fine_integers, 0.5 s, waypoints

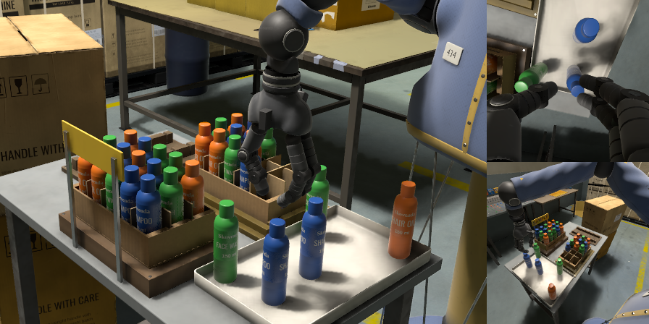R 763 195 211, -1 0 -100, -46 89 0, 30, tips 0 -27 177, 15 26 178, -15 25 178. Base. Camera 1288 1063 706, -43 -81 -40, -89 46 3
76330,19499,21111,7394,-30484,-23,2987,0,-2684,17673,1517,2578,17772,-1517,2527,17775,0,0,0

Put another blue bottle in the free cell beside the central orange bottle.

77282,22089,20150,5879,-30897,-33,3031,0,-2696,17671,1517,2624,17776,-1517,2514,17780,-1,1,0
